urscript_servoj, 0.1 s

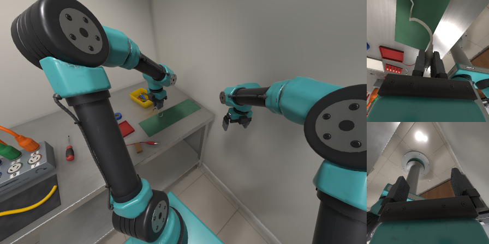R joints -43 48 91 -17 57 5, 551 158 150, 0 0 -100, 77 -64 0, 94. L joints 25 6 118 -26 50 -6, 390 545 175, -1 2 -100, 4 -100 -2, 16. Camera 31 53 650, 53 46 -72, 65 -76 0
servoj([-0.7562, 0.8375, 1.5833, -0.3033, 0.9878, 0.0847]) # right
rq_move(0) # right
servoj([0.4298, 0.1102, 2.0654, -0.4488, 0.8652, -0.1071]) # left
rq_move(210) # left

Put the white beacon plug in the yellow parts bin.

servoj([0.4571, 0.1284, 1.9207, -0.4108, 0.9733, -0.1329]) # left
rq_move(254) # left
